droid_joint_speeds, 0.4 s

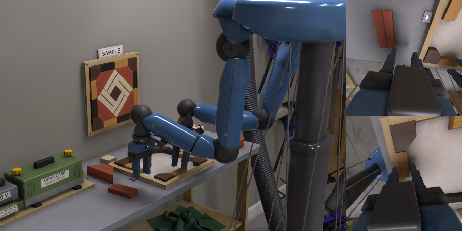R joints -53 13 95 7 -98 -37, 339 173 52, 0 20 -98, 100 2 0, 36. L joints 27 -4 119 0 -115 -28, 366 359 73, 2 0 -100, -2 -100 0, 44. Torso joints 752. Base. Camera -868 1646 852, 61 -73 -30, -76 -64 0

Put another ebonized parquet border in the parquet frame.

[0.42, -0.22, 0.45, 0.09, -0.32, -0.52, 0.61, -0.57, 0.07, -0.08, 0.06, 0.09, 0.09, 0.55, 0.000, 0.000, 0.000, 0.000]
